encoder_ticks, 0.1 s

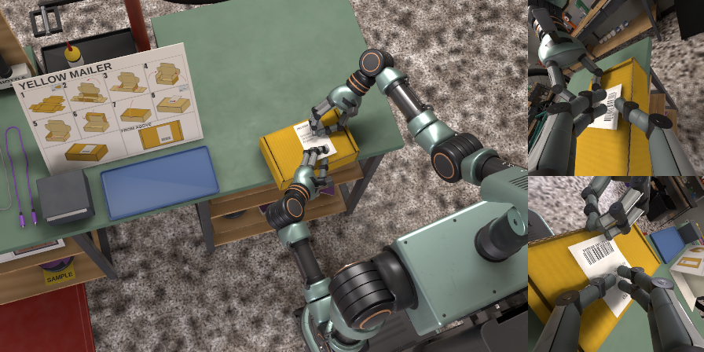R joints 37 -12 51 39 -97 -53, 539 45 924, -23 72 -65, 52 66 54, 1, tips 0 -8 143, 12 10 147, -12 10 147. L joints -13 2 111 56 -64 -23, 456 72 930, 50 -73 -46, -74 -9 -67, 9, tips 0 6 145, 12 -21 147, -12 -20 147. Torso joints 792. Base. Camera -38 529 2583, 29 -17 -94, -41 -91 4
2472,1909,2629,2493,945,1445,1,0,-8,143,12,10,147,-12,10,147,1897,2067,3314,2683,1319,1783,9,0,6,145,12,-21,147,-12,-20,147,792,0,0,2048

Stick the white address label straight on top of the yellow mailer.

2453,1906,2668,2484,938,1468,34,0,-42,151,12,9,147,-12,10,147,1946,2033,3317,2602,1233,1827,9,0,11,146,12,-16,147,-12,-15,147,791,0,0,2048
